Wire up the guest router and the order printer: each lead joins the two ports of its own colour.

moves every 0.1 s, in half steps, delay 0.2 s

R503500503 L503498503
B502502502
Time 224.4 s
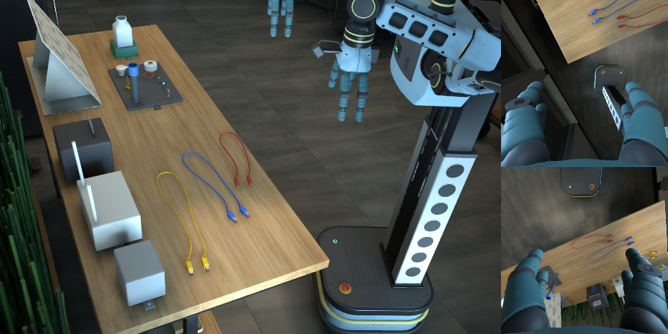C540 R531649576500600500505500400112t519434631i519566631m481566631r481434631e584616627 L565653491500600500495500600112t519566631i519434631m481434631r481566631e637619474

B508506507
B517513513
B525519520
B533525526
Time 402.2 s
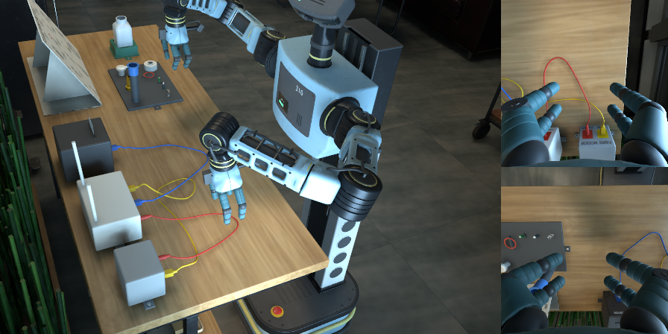C540 R456709617500600500544500410054t519465618i519535618m481535618r481464618e495687675 L505720470512599505537501407069t519543629i519458629m481457629r481543630e569681444

hold
hold
hold
hold
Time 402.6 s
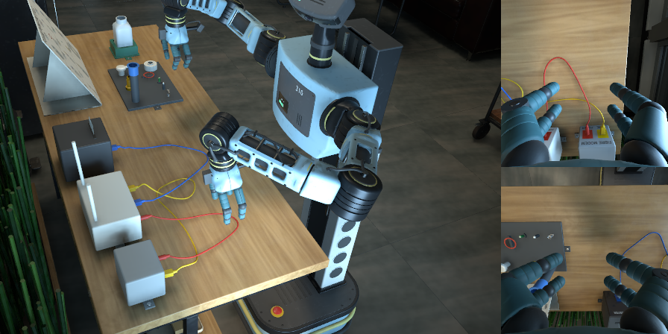C540 R456709617500600500544500410054t519465618i519535618m481535618r481464618e495687675 L504720470512599506537501407069t519543629i519458629m481457629r481543630e569681444

done
